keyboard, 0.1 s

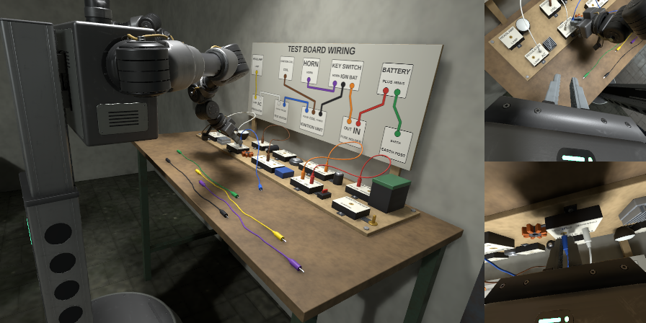R 7 353 1277, 62 67 40, -54 0 84, 11. L -255 140 1403, 48 85 -21, -39 -1 -92, 20. Base. Camera 415, 2 33 94, 100 -6 0

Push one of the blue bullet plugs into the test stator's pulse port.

R> f4 x11
